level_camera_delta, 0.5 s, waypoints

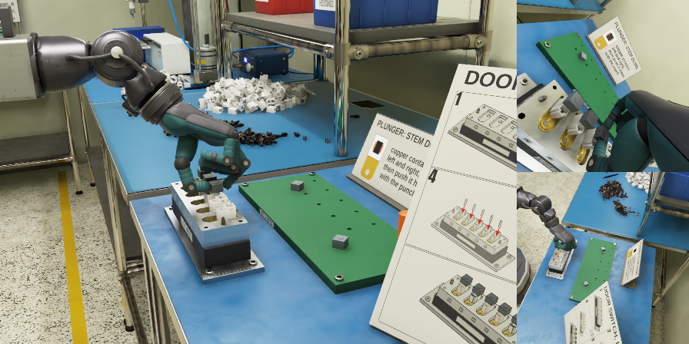R -67 296 744, 12 93 -34, 95 -2 30, 3, tips 18 31 104, 19 63 105, 7 33 76, -8 29 69, -17 31 61. Base. Camera 368, -1 34 94, 100 4 0

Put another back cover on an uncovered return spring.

R500497499500500500504t500498500i500504500m500502509r500501504l500500503 B500500500
